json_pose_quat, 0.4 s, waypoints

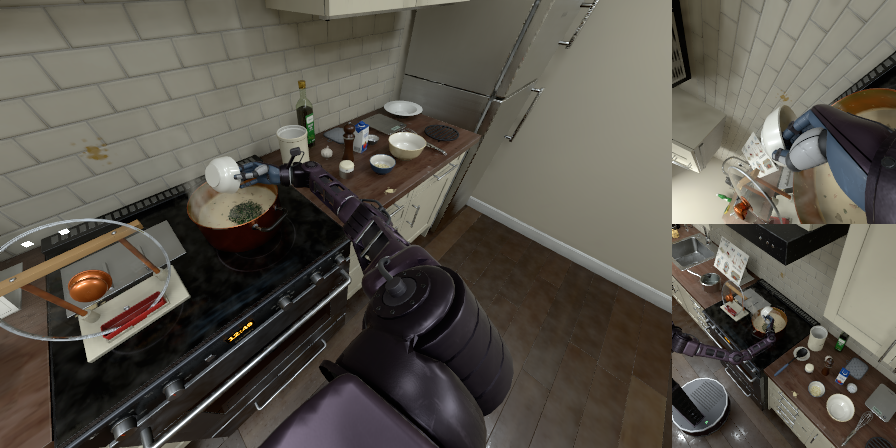R 610 -293 224, 12 98 17, 99 -11 -8, 0, tips 13 34 104, 18 46 105, 4 43 105, -10 44 102, -23 43 92. Base. Camera 100 -66 580, 41 -53 -74, -79 -61 0
{"arm": {"position": [0.610, -0.293, 0.224], "rotation": [0.528, -0.501, -0.408, -0.552], "gripper": 0.000, "thumb": [0.013, 0.034, 0.104], "index": [0.018, 0.046, 0.105], "middle": [0.004, 0.043, 0.105], "ring": [-0.010, 0.044, 0.102], "little": [-0.023, 0.043, 0.092]}, "base": [0.000, 0.000, 0.000]}

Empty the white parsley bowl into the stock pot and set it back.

{"arm": {"position": [0.607, -0.274, 0.227], "rotation": [0.432, -0.561, -0.502, -0.496], "thumb": [0.013, 0.062, 0.089], "index": [0.016, 0.023, 0.092], "middle": [0.004, 0.039, 0.103], "ring": [-0.010, 0.040, 0.100]}}
